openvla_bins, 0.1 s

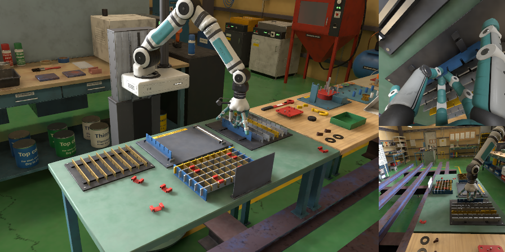R 237 -4 1626, -3 91 41, 81 -22 55, 2, tips 0 -9 146, 105 -34 136, 6 7 147, -6 7 147, -105 -34 136. Base. Camera 703, 3 -91 -41

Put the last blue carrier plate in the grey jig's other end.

128 128 128 128 128 128 0 128 128 128 126 129 129 128 128 128 128 128 128 130 129 130 128 128 128
